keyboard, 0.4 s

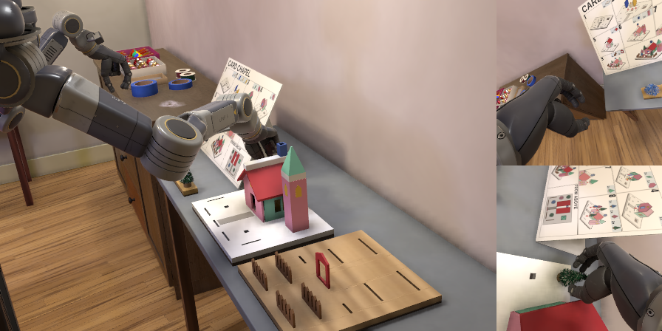R -2 575 1343, 32 95 -4, 11 0 99, 32, tips 15 23 125, 25 70 126, 6 69 126, -10 40 59, -22 41 53. L -433 412 1686, 0 100 0, -70 0 -72, 28, tips 15 -25 124, 24 -68 125, 6 -68 125, -10 -40 66, -21 -39 59. Base. Camera 635, -4 39 92, 100 9 0

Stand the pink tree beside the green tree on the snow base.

R> r4 x1 index -1 -1 0 ring 0 0 3 little 0 -1 3 L> x1
